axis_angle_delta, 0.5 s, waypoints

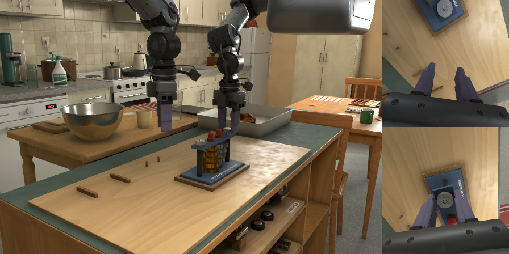R 283 -85 145, 0 0 -100, -100 10 0, 37. L 341 169 198, 0 0 -100, -75 66 0, 40. Base. Camera -235 882 425, 55 -80 -25, -82 -57 1

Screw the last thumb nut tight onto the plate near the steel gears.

right position: 0.0 0.1 0.0; rotation: 0.00 0.00 1.00 63.2
left position: -0.1 0.1 0.0; rotation: 0.58 -0.65 -0.49 0.1
base: 0.0 0.0 0.0
